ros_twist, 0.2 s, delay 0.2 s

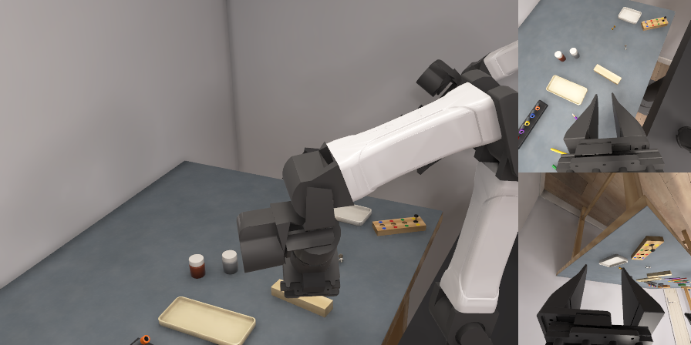R 316 -249 98, 51 43 -75, -61 79 4, 60. L 311 326 215, 36 -51 -78, -83 -56 -2, 24. Camera -38 955 703, 50 -74 -45, -84 -54 -5

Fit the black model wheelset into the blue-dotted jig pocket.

right_twist: {linear: {x: 0.003, y: 0.007, z: -0.036}, angular: {x: 0.01, y: -0.05, z: 0.03}}
right_gripper: {position: 0.060}
left_twist: {linear: {x: 0.084, y: -0.232, z: -0.027}, angular: {x: -0.04, y: 0.03, z: -0.81}}
left_gripper: {position: 0.024}
